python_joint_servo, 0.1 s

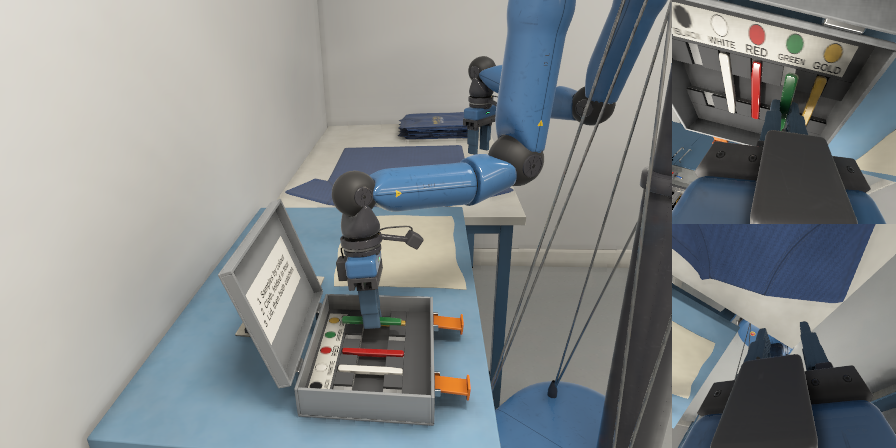R joints -2 8 100 0 -108 2, 480 -200 132, 0 0 -100, 0 -100 0, 45. L joints 72 -2 98 -10 -97 -32, 149 552 59, -17 4 -98, 65 -75 -14, 13. Torso joints 821. Base. Camera -414 1058 579, 72 -56 -41, -64 -77 -7
right.servo_j([-0.037, 0.140, 1.751, 0.000, -1.892, 0.037])
right.gripper.move(0.045)
left.servo_j([1.253, -0.035, 1.716, -0.178, -1.694, -0.553])
left.gripper.move(0.013)
torso.move(0.821)
base.move(0.000, 0.000, 0.000)

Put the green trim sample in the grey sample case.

left.servo_j([1.262, -0.029, 1.673, -0.183, -1.652, -0.554])
left.gripper.move(0.007)
